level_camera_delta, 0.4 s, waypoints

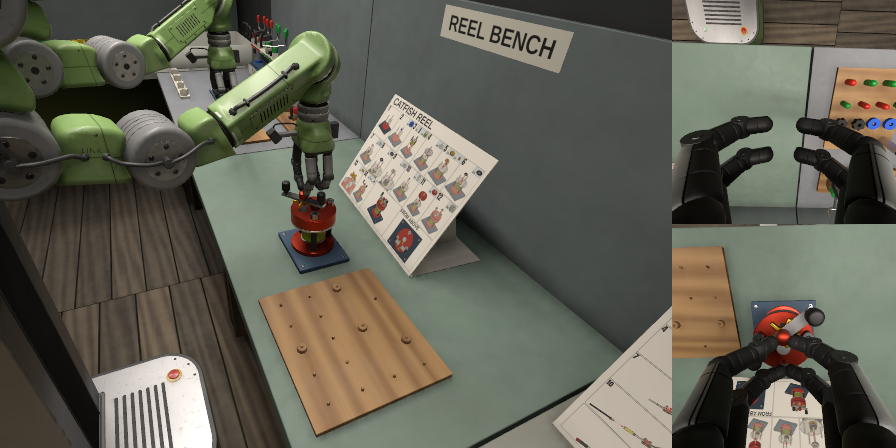R -28 418 731, 0 100 0, -43 0 90, 10, tips 18 -13 146, 18 12 146, -18 8 144, -18 -5 143. L -296 384 1140, 0 100 0, -43 0 90, 22, tips 18 19 130, 18 -19 131, -18 -19 131, -18 19 131. Base. Camera 588, 3 57 82, 100 -6 0

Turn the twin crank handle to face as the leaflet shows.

R498478501500489500508t500496501i500504501m500507502r500490503 L500500500500500500499t500500500i500500500m500500500r500500500 B500500500
